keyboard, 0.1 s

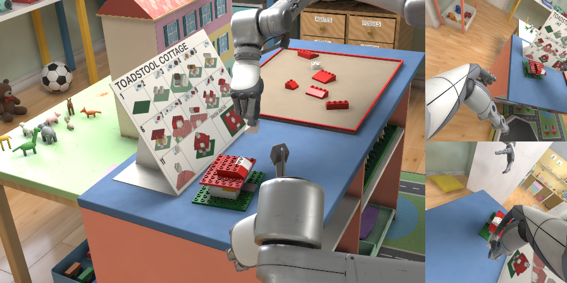R 61 596 1190, 7 100 -1, -28 1 -96, 8, tips 17 34 122, 18 67 124, 7 48 68, -11 47 60. L 68 540 682, 49 57 66, 84 -50 -19, 104, tips 9 10 133, 25 -112 135, 6 -113 135, -11 -113 131. Base. Camera 716, -3 48 88, 100 7 0

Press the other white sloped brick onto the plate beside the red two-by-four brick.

R> a20 s22 e1 x8 thumb -1 -1 0
